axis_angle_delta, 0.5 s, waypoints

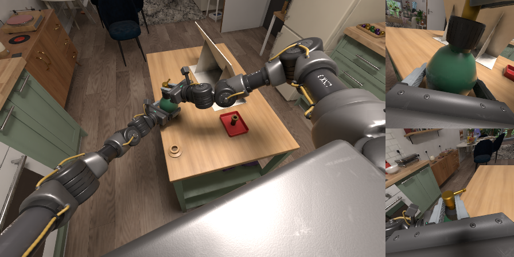R 675 -153 169, 84 43 -32, 45 -89 0, 24. L 683 -158 46, 53 -82 -22, -84 -54 0, 97. Base. Head -24 55. Camera 117 -30 650, 53 -24 -82, -41 -91 0

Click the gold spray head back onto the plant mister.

right position: 0.0 0.0 0.1; rotation: 0.16 0.92 0.35 0.5; gripper: 5.6
left position: 0.0 -0.1 0.0; rotation: 0.38 0.12 -0.92 0.2; gripper: 11.0
base: 0.0 0.0 0.0
